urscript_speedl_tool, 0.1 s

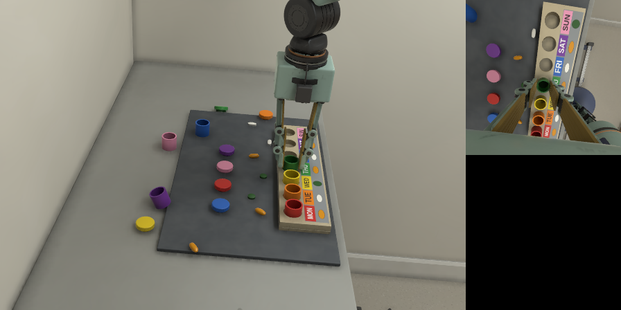R 184 700 1110, 0 100 0, 100 0 -5, 35. Base. Camera 766, 4 54 84, 100 -7 0

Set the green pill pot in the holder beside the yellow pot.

speedl(in_tool([0.001, -0.001, 0.007, 0.00, 0.00, 0.00]), a=5)
rq_move(215)
set_base([0.000, 0.000, 0.00])
